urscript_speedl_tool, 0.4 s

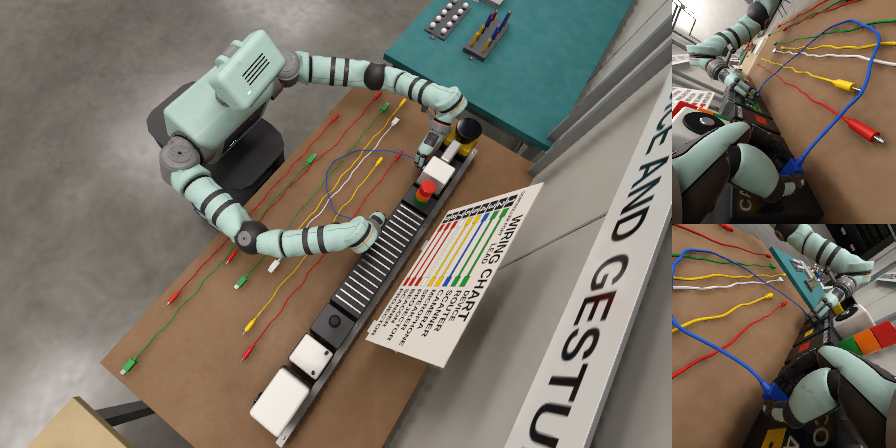R 170 972 371, 11 99 -4, 60 -4 80, 16, tips 16 24 104, 19 53 106, 4 54 106. L 340 972 613, 14 98 -12, 58 2 82, 16, tips 16 -27 104, 18 -55 105, 3 -56 105. Base. Camera 1025, 5 93 37, 100 -6 0

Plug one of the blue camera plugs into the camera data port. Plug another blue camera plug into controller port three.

speedl(in_tool([0.034, -0.013, -0.085, 0.08, -0.04, 0.20]), a=5) # right
rq_move(190) # right
set_thumb([-0.002, -0.005, -0.002]) # right
set_index([0.000, 0.005, 0.000]) # right
set_middle([0.000, 0.007, 0.000]) # right
speedl(in_tool([0.033, 0.033, -0.087, -0.09, -0.04, -0.23]), a=5) # left
rq_move(202) # left
set_thumb([0.000, 0.005, 0.001]) # left
set_index([0.000, 0.000, 0.000]) # left
set_middle([0.000, 0.004, 0.000]) # left
set_base([0.000, 0.000, 0.000])
